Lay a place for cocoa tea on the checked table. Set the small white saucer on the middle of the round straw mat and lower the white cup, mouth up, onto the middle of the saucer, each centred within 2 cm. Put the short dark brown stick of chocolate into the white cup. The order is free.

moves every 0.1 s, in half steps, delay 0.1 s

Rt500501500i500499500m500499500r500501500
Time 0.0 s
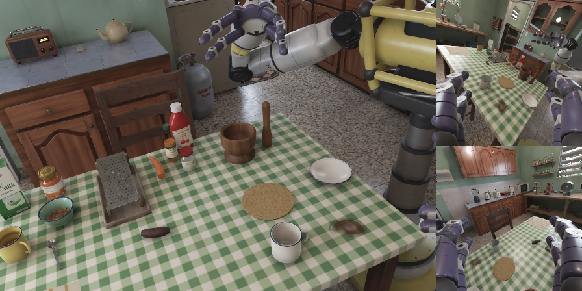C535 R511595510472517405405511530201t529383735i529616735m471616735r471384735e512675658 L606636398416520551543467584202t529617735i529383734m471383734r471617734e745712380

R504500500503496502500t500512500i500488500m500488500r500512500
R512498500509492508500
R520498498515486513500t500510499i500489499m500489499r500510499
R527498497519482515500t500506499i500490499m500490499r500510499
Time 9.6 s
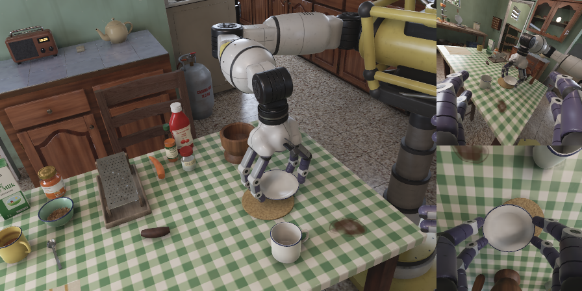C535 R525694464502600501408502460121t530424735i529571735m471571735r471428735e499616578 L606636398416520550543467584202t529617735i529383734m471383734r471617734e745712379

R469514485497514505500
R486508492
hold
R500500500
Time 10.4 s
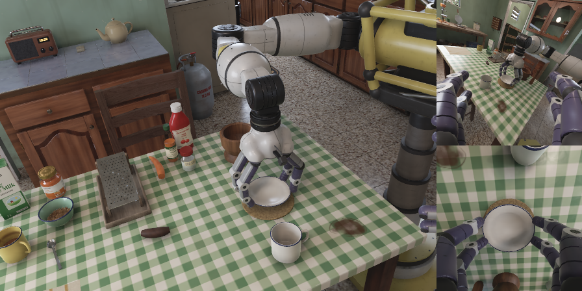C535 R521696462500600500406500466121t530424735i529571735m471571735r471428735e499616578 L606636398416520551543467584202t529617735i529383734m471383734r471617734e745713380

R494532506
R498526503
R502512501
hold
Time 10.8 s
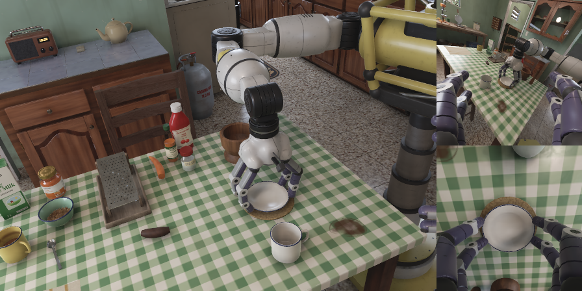C535 R520703463500600500406500466121t530424735i529571735m471571735r471428735e499620579 L606636398416520551543467584202t529617735i529383734m471383734r471617734e745713380

hold
Rt500505500i500492500m500492500r500509500
Rt500502500i500497500m500497500r500503500
Rt500499500i500501500m500501500r500499500
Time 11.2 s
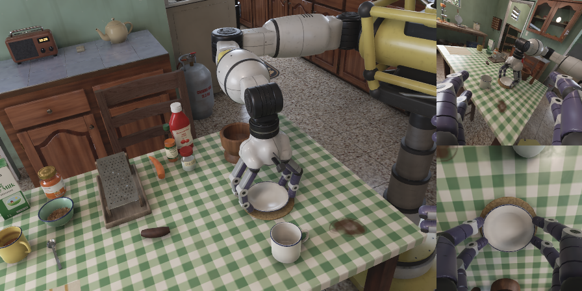C535 R520703463500600500406500466121t530424735i529571735m471571735r471428735e499620579 L606636398416520551543467584202t529617735i529383734m471383734r471617734e745713380

Rt500497500i500503500m500503500r500497500
Rt500495500i500505500m500505500r500495500
Rt500494500i500509500m500509500r500492500
Rt500498500i500507500m500507500r500494500
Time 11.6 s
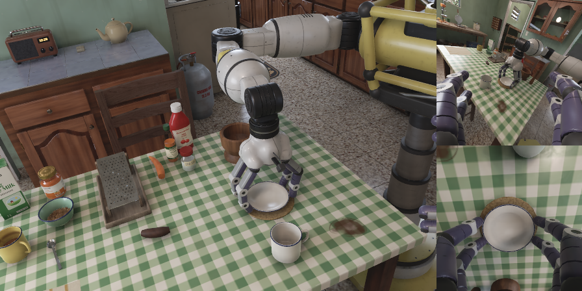C535 R520703463500600500406500466132t530419735i529577735m471577735r471422735e499620579 L606636398416520551543467584202t529617735i529383734m471383734r471617734e745713380

Rm500504500
R500502500
hold
hold
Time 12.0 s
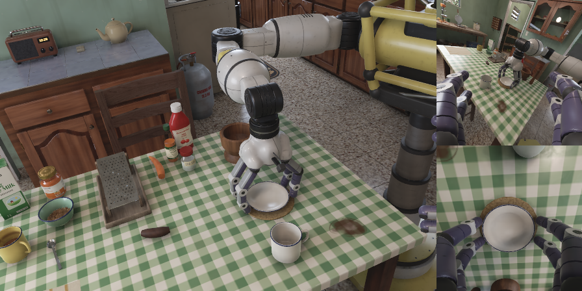C535 R520703463500600500406500466136t530419735i529581735m471581735r471419735e499620579 L606636398416520551543467584202t529617735i529383734m471383734r471617734e745713380

hold
R500470500t500498500i500502500m500502500r500498500
R501442498498504499500
R500430496496514500500
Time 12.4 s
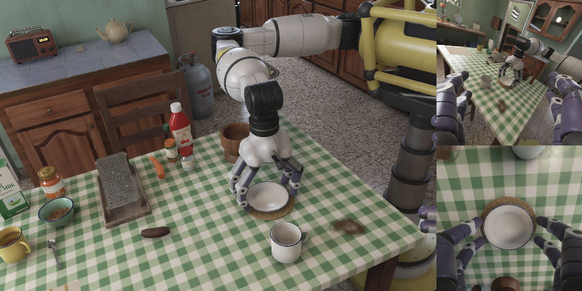C535 R520699463500600500406500467138t530418735i529582735m471582735r471419735e499619579 L605636398416520551543467584202t529617735i529383734m471383734r471617734e745713380

R501438494494526499500t500508500i500495500m500495500r500506500e500468512
R502444485490532497500t500514500i500489500m500489500r500512500e500470512
R506446478489534499500i500489500r500512500
R506454469489534499500i500489500m500489500r500512500
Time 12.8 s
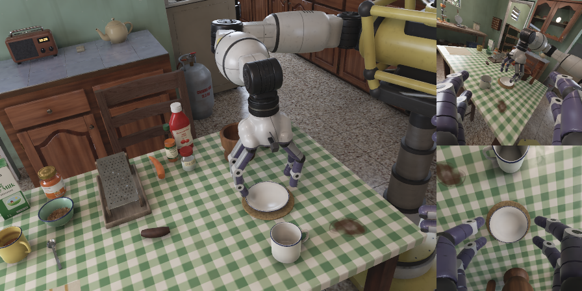C535 R521683459500600492400499490118t530430735i529573735m471574735r471428735e499611581 L606636398416520551543467584202t529617735i529383734m471383734r471617734e745712380

R507460460489534499500t500502500i500488500m500489500r500512500
R509470452489534499500t500503500i500488500m500489500r500510500
R512478447488534500500t500510500i500495500m500495500r500505500
R512486442486534501500t500504500i500496500m500495500r500503500
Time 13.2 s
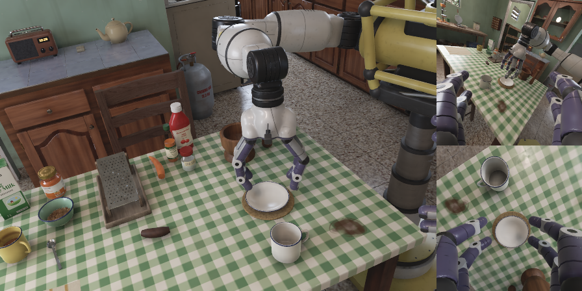C535 R523676449497599485402500518100t530435735i529561735m471562735r471440735e501608576 L606636398416520551543467584202t529617735i529383734m471383734r471617734e745712380

R512492442487532499500t500505500
R511496444487532499500i500497499m500497499r500503499
R512500442486534501500t500505499i500493499m500494499r500507499
R512502442486534501500t500502500i500498500m500497500r500502500
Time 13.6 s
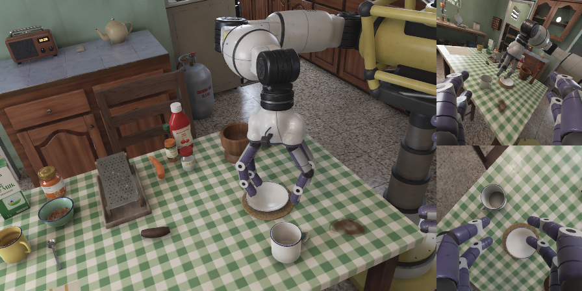C535 R525675436493597478410503544091t530440735i529557734m471558734r471443734e504607568 L606636398416520551543467584202t529617735i529383734m471383734r471617734e745712380

R515502442486532501500i500502500m500501500r500498500
R512504442486532501500
R512504442486532501500r500497500e517492466
R512506447487532499500
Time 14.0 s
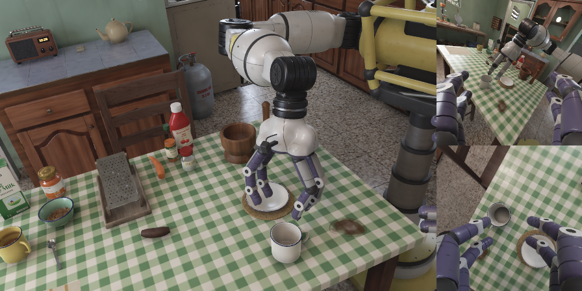C535 R527676424487595473423508563091t530441735i529558734m471558734r471442734e506607562 L606636398416520551543467584202t529617735i529383734m471383734r471617734e745712380

R511508453488528500500
R508512466490520501500
R506514478492514502500
R503510490495506501500
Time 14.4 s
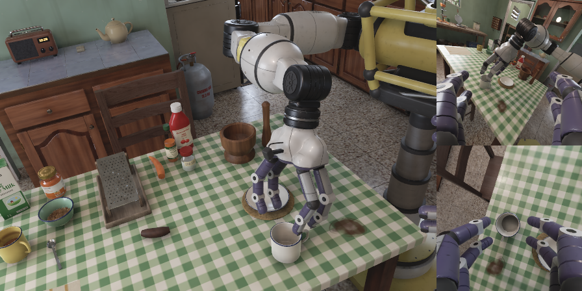C535 R529678414481594470438512577092t530441735i529559734m471559734r471441734e511606553 L606636398416520551543467584202t529617735i529383734m471383734r471617734e745712380

hold
hold
R497518494500500500500
R495536485500502500500
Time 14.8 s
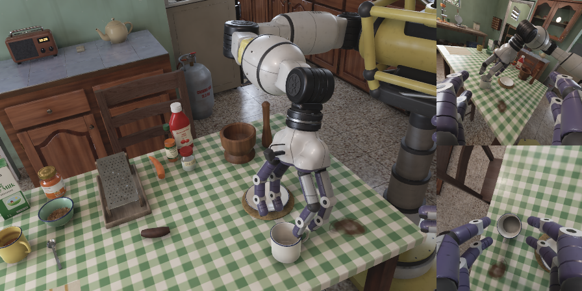C535 R529679414481593469438513577092t530441735i529559734m471559734r471441734e511607552 L606636398416520551543467584202t529617735i529383734m471383734r471617734e745713380

R493550484
R495552488
R499550493
R500544496499502502500
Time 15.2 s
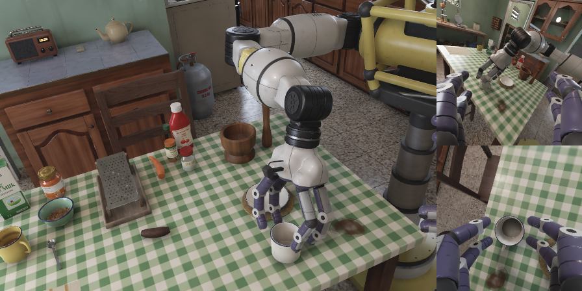C535 R528691411481593470439513578092t530441735i529559734m471559734r471441734e511613550 L606636398416520551543467584202t529617735i529383734m471383734r471617734e745712380

R500532500
R501524503
R499514502
hold
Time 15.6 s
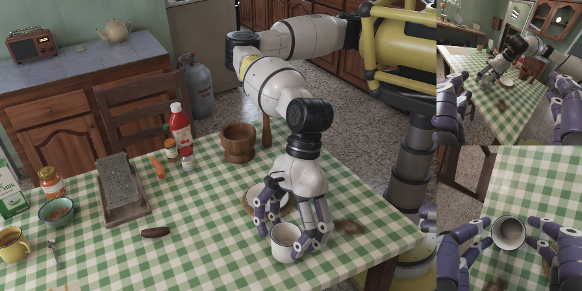C535 R528696411480593470439513579092t530441735i529559734m471559734r471441734e511616550 L605636398416520551543467584202t529617735i529383734m471383734r471617734e745713380

hold
Rt500506500i500494500m500494500r500506500
Rt500512500i500488500m500488500r500512500
Rt500512499i500488500m500488500r500512500
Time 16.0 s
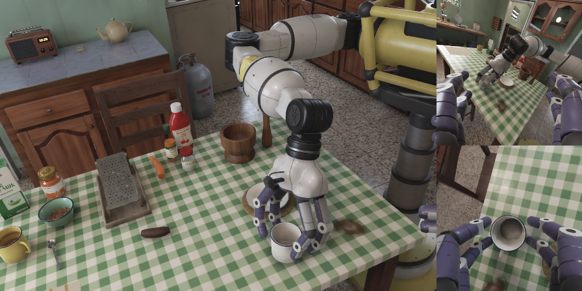C535 R528696411480593469439513578080t530447735i529553734m471553734r471447734e511616550 L606636398416520551543467584202t529617735i529383734m471383734r471617734e745713380

Rt500513499i500488500m500488500r500512500
Rt500512500i500489500m500488500r500511500
Rt500511500i500489500m500488500r500511500
Rt500500499i500499500m500498500r500500499
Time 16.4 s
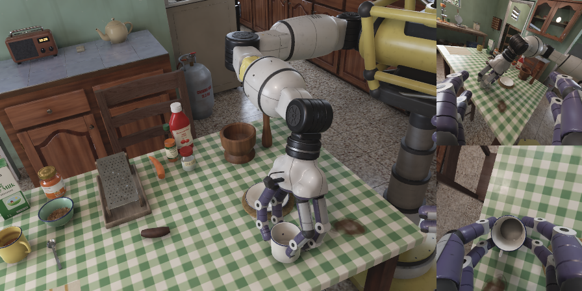C535 R528696411480593469439513578058t530458735i529543735m471543735r471459734e511616550 L606636398416520551543467584202t529617735i529383734m471383734r471617734e745713380

Rt500502498i500496498m500495498r500502499
Rt500505498i500492497m500491497r500505498
Ri500493498m500492498
Ri500495499m500493498
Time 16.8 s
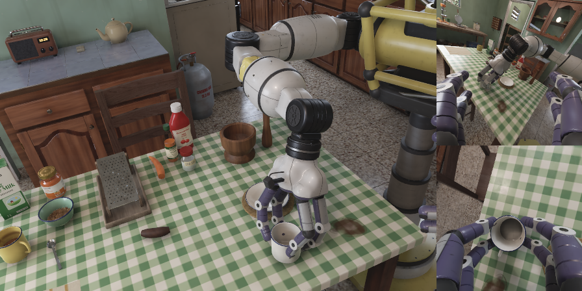C535 R528696411480593470439513578057t530458734i529541734m471541734r471460734e511616550 L606636398416520551543467584202t529617735i529383734m471383734r471617734e745713380

hold
hold
R500482500i500494499
R499460502
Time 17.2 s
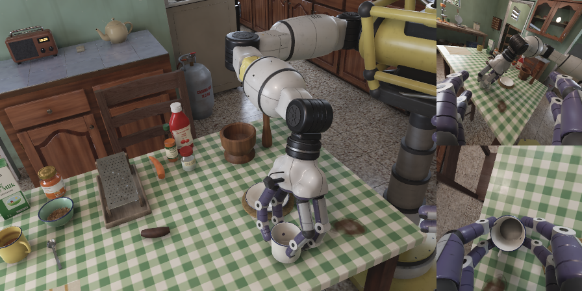C535 R528696411480593470439513578057t530458734i529541734m471541734r471460734e511616550 L606636398416520551543467584202t529617735i529383734m471383734r471617734e745713380

R498438515
R496436535t499507499i500493499m500492499r500507499
R490454566
R486482593501500498500
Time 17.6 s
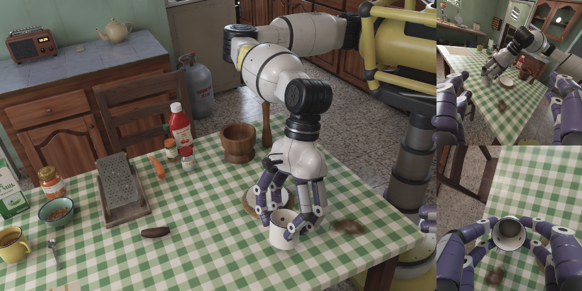C535 R528683416480593469439513578052t530461734i529539734m471539734r471462734e510610553 L606636398416519551543467584202t529617735i529383734m471383734r471617734e745713380

R482498607
R482500607i500493498m500493498
R484500608e470494598
R485504607
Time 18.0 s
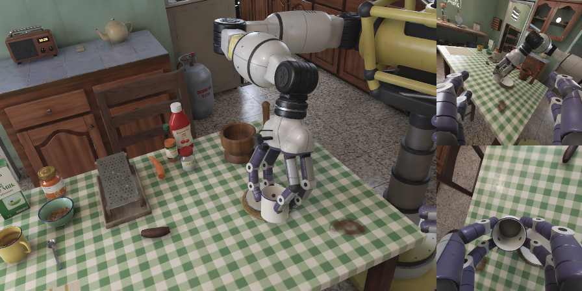C535 R524682442479592467439514578052t529461734i529539734m471539734r471462734e500609580 L606636398416519550543467584202t529617735i529383734m471383734r471617734e745713380

R485506599
R486510584
R490514566
R493516544
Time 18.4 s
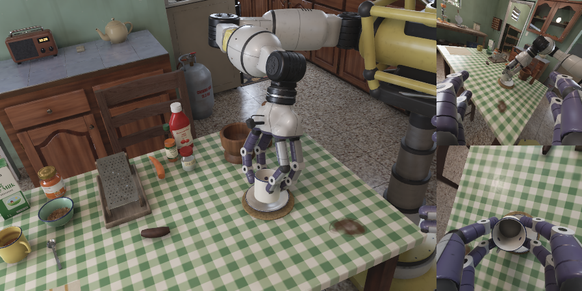C535 R521684459480592467439514578052t529461734i529539734m471539734r471462734e496610595 L606636398416519550543467584202t529617735i529383734m471383734r471617734e745713380

R497512521
hold
hold
hold
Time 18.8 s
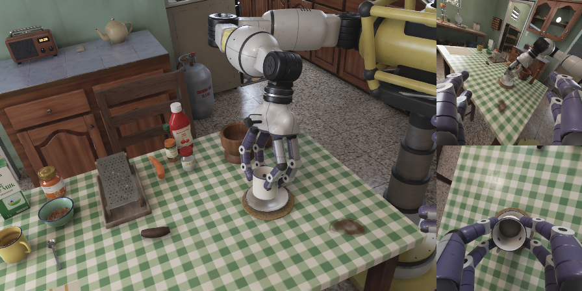C535 R521686463480593469439513578052t529461734i529539734m471539734r471462734e496612600 L606636398416520551543467584202t529617735i529383734m471383734r471617734e745712380

R500512500504500505500
R502524501506500510500
R503530499506500510500
R502528501505500507500
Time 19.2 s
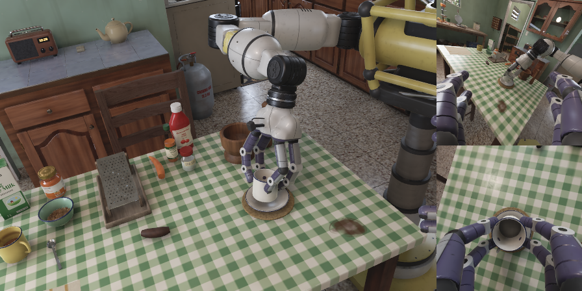C535 R520690463475593472439507579052t529461734i529539734m471539734r471462734e496612596 L606636398416520551543467584202t529617735i529383734m471383734r471617734e745712380

R502522501502500504500
R502518501e500498500
Re500500500
R501514503
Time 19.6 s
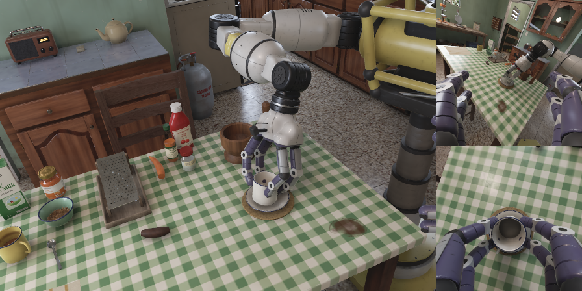C535 R520693463474593473439505579052t530461734i529539734m471538733r471462734e496611594 L606636398416520551543467584202t529617735i529383734m471383734r471617734e745712380

hold
hold
R500500500
hold
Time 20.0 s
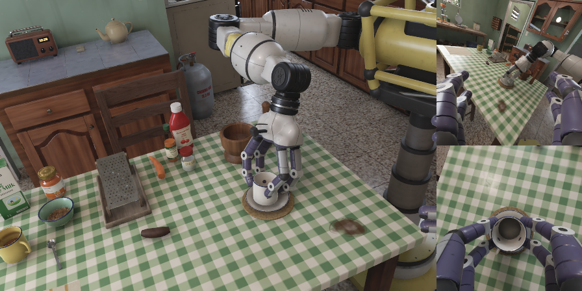C535 R521692463474593473438505579052t530461734i529539734m471538733r471462734e496611594 L606636398416520551543467584202t529617735i529383734m471383734r471617734e745712380

hold
hold
R500500500500500500500
hold
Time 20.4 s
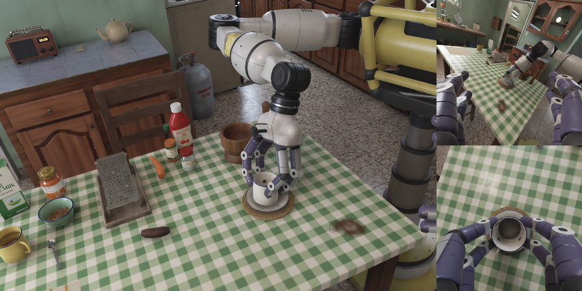C535 R521692463474593473439505579052t530461734i529539734m471538733r471462734e496611594 L606636398416520551543467584202t529617735i529383734m471383734r471617734e745712380

hold
hold
hold
hold
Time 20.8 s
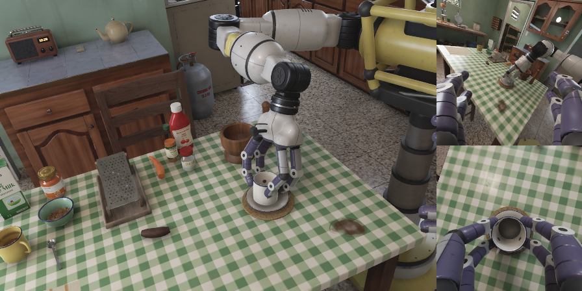C535 R521692463474593473439505579052t530461734i529539734m471538733r471462734e496611594 L606636398416520551543467584202t529617735i529383734m471383734r471617734e745712380

hold
hold
hold
Rt500503499i500497500m500497500r500503500
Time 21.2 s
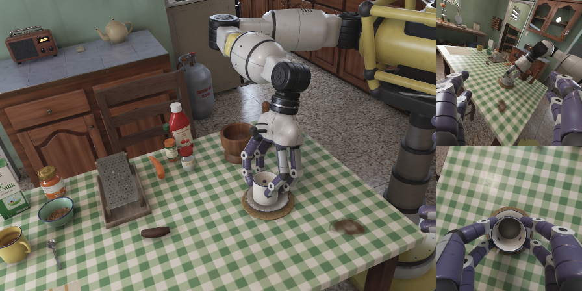C535 R521692463474593473439505579052t530461734i529539734m471538733r471462734e496611594 L606636398416520551543467584202t529617735i529383734m471383734r471617734e745712380

Rt500501500i500499500m500499500r500501500
Rt500498500i500502500m500502500r500498500
Rt500496500i500504500m500504500r500496500
Rt500490500i500509500m500510500r500490500
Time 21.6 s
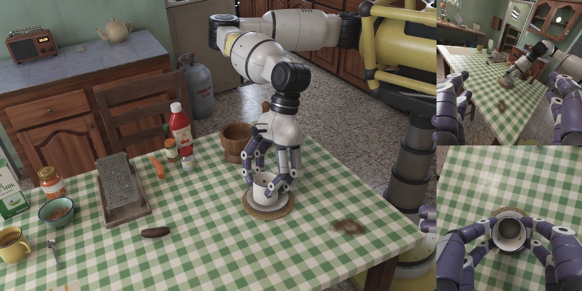C535 R521692463474593473439505579057t530458735i529542734m471540734r471460734e496611594 L606636398416520551543467584202t529617735i529383734m471383734r471617734e745712380

Rt500484500i500517500m500516500r500484500
Rt500488500i500512500m500512500
Rt500495500
hold
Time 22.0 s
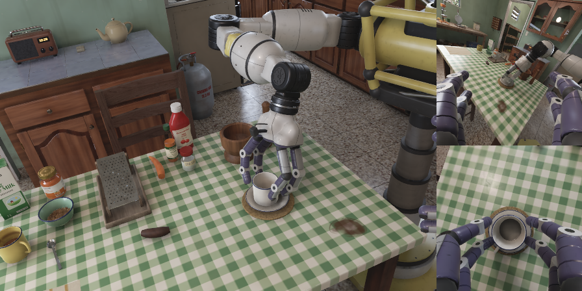C535 R521692463474593473439505579086t530444735i529556734m471555734r471445734e496611594 L606636398416520551543467584202t529617735i529383734m471383734r471617734e745712380

Rm500501501
Rr500500501
hold
hold
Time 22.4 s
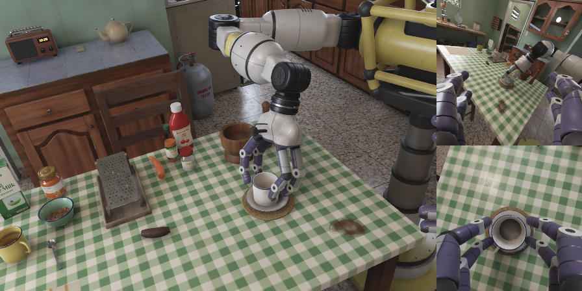C535 R521692463474593473439505579086t530444735i529556734m471556735r471444734e496611594 L606636398416520551543467584202t529617735i529383734m471383734r471617734e745712380

R500478500
R497456501
R486434497
R468430491
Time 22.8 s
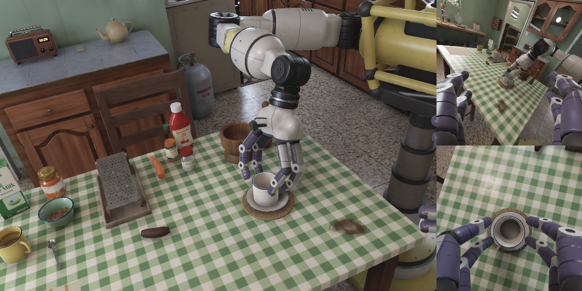C535 R520686463474593473438506579085t530444735i529556734m471556735r471444735e497609595 L606636398416519551543467584202t529617735i529383734m471383734r471617734e745712380

R438450479501508494500
R416480470502514488500t500506500i500495501m500494500r500506500
R402498465502518485500t500512500i500489501m500488500r500512500e502506480
R400500466502520485500t500512500i500488500m500488500r500512500
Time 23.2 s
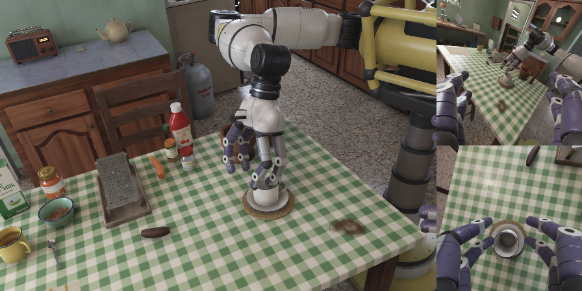C535 R503677457480595477446509584075t530451735i529551735m471550735r471450735e497607592 L605636398416520550543467584202t529617735i529383734m471383734r471617734e745712380

R401496467501520487500t500512500i500487500m500487500r500513500
R401500467501520487500t500502499i500497499m500497499r500503499
R400502466500520488500t500505499i500493498m500493498r500508498
R402502465500520488500t500501500i500499500m500498500r500502500
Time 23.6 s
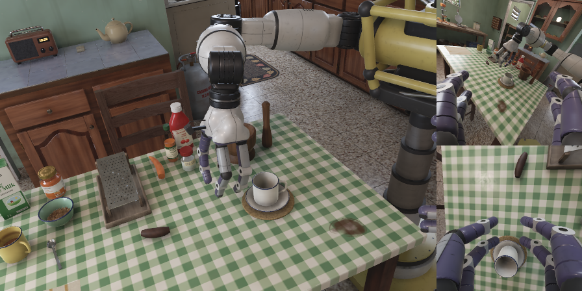C535 R482677450491598482460513591055t530460734i529541734m471540734r471460734e499609582 L605636398416520550543467584202t529617735i529383734m471383734r471617734e745712380

R404500466500520488500t500504499i500495499m500494499r500506499
R401504467499520490500t500505499i500492499m500492499r500507499
R411514470499520493500t500500501i500500501m500500501r500501500
R419516472500518496500t500502500i500498500m500498500r500503500
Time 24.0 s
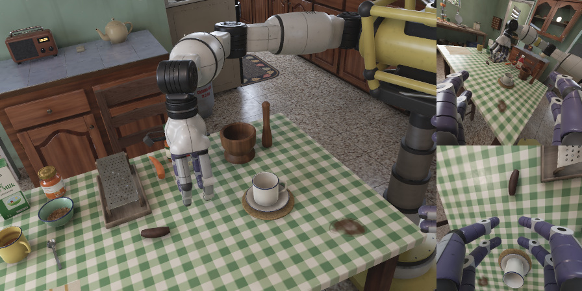C535 R464678444501599484474516595044t530465733i529534733m471533733r471467733e502611570 L605636398416520551543467584202t529617735i529383734m471383734r471617734e745712380

R432520475502516497500t500499501i500502501m500504501r500496501
R446530478501514498500r500497501
R453540482501514498500
R466540487502512501500
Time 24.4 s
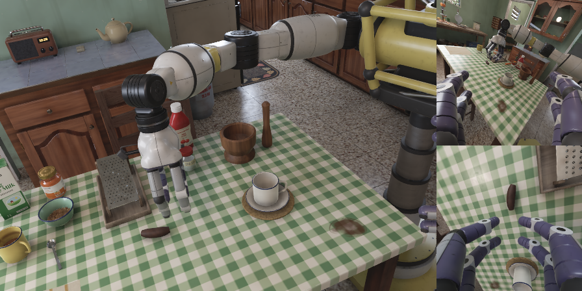C535 R450684439509598484487517598047t530464734i529536734m471537734r471464734e513615546 L605636398416520551543467584202t529617735i529383734m471383734r471617734e745712380

R482536492503510502500
R491524495502506504500
hold
hold
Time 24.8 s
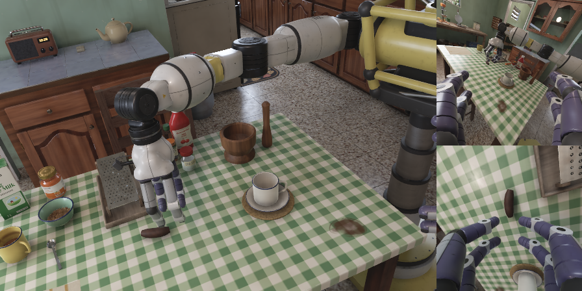C535 R447690439510598484492516598047t530464734i529536734m471537734r471464734e517618540 L605636398416520551543467584202t529617735i529383734m471383734r471617734e745712380

hold
hold
hold
R504520493
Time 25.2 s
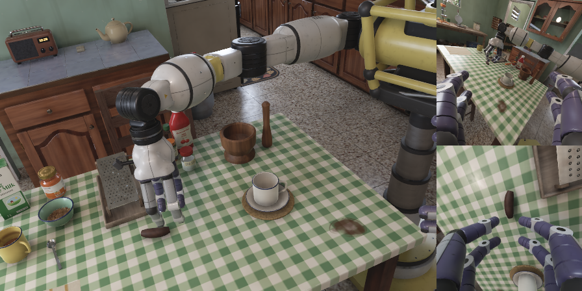C535 R447689438508598485491516598047t530464734i529536734m471537734r471464734e517618541 L606636398416520551543467584202t529617735i529383734m471383734r471617734e745712380

R509542489
R509554489
R503550495
R502538497
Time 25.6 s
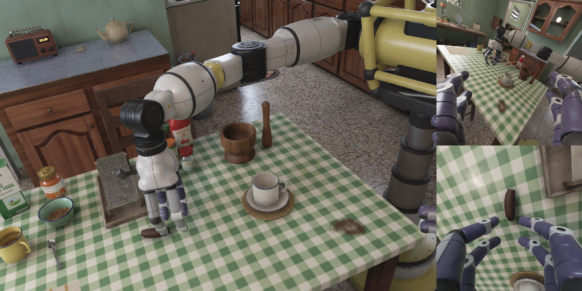C535 R449699437508599485491516598047t530464734i529536734m471537734r471464734e516623540 L606636398416520551543467584202t529617735i529383734m471383734r471617734e745712380

R501528498
R500514500
hold
R500504500500500500500i500501501
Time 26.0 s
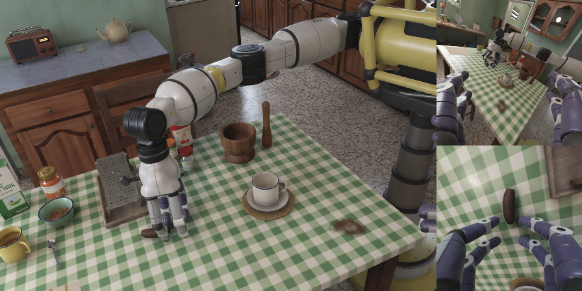C535 R449703436508599485491516598047t530464734i529536734m471537734r471464734e516625541 L606636398416520551543467584202t529617735i529383734m471383734r471617734e745712380

Rt500505500i500496501m500496500r500505500
hold
Rt500505500i500495500m500495500r500505500
Rt500505500i500495500m500496500r500505500
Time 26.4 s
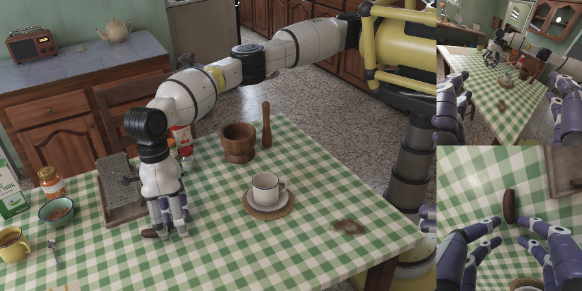C535 R449703436507599485492515598039t530468734i529533735m471534734r471468734e516624541 L606636398416520551543467584202t529617735i529383734m471383734r471617734e745712380

Rt500505500i500495500m500496500r500505500
Rt500505500i500495500m500496500r500505500
Rt500505500i500496500m500496500r500505500
Rt500505500i500496500m500496500r500505500
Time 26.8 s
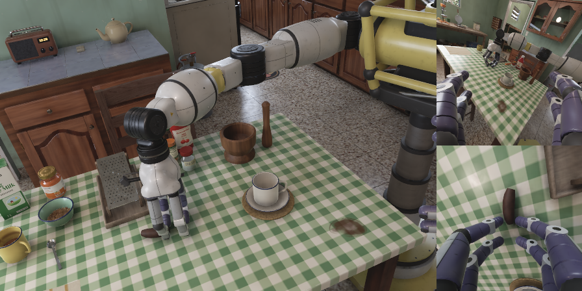C535 R449703436508599485491516598025t530475734i529526734m471528734r471474734e516625541 L606636398416520551543467584202t529617735i529383734m471383734r471617734e745712380

Rt500505500i500496500m500496500r500505500
Rt500499500i500501500m500496500r500505500
Rt500499500i500501500m500496500r500505500
Rm500496500r500505500
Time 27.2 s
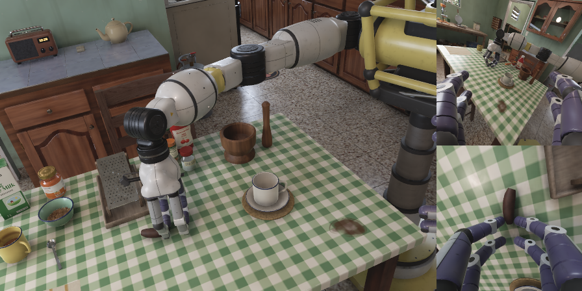C535 R449703436508599485491516598023t530476735i529526734m471524734r471480735e516625541 L606636398416520551543467584202t529617735i529383734m471383734r471617734e745712380

Rm500496500r500505500
Rm500496500r500505500
Rm500496500r500505500
Rm500496500r500505500
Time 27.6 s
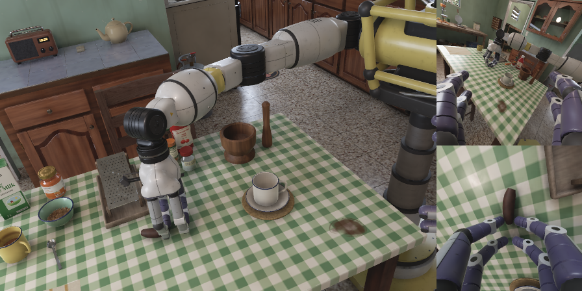C535 R449703436508599485491516598024t530476735i529526734m471519734r471486735e516625541 L606636398416520551543467584202t529617735i529383734m471383734r471617734e745712380

Rm500496500r500505500
Rm500496500
Rm500495500
Rm500495500
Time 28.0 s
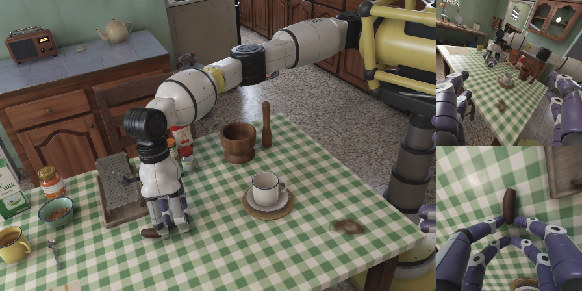C535 R449703436508599485491516598024t530476735i529526734m471514735r471490735e516625541 L606636398416520551543467584202t529617735i529383734m471383734r471617734e745712380

Rm500495500
Rt500503499i500497499m500497498r500505498
Rt500506498i500493498m500493496r500509496
Rt500509497i500488496m500489494r500514494
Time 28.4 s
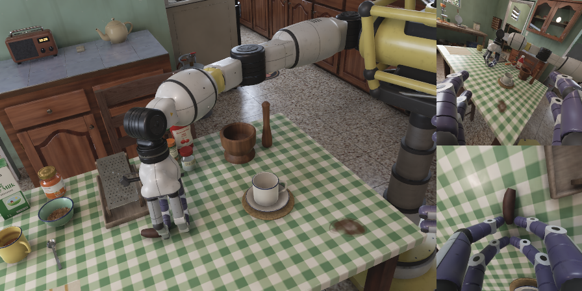C535 R449703436508599485491516598022t530477735i529525734m471512735r471490735e516625541 L606636398416520551543467584202t529617735i529383734m471383734r471617734e745712380

hold
Ri500489496m500488495
Ri500489496
hold
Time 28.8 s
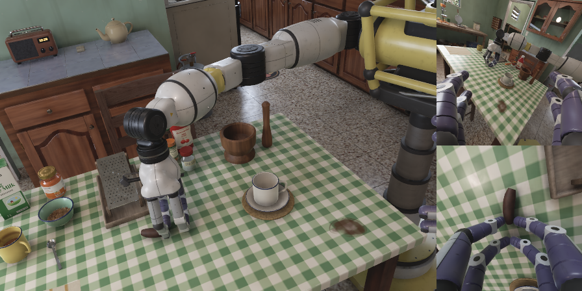C535 R449703436508599485491516598020t530478734i529524734m471512734r471492734e516625541 L606636398416520551543467584202t529617735i529383734m471383734r471617734e745712380

Rt500508497
R500496500
R500482500
R500462500
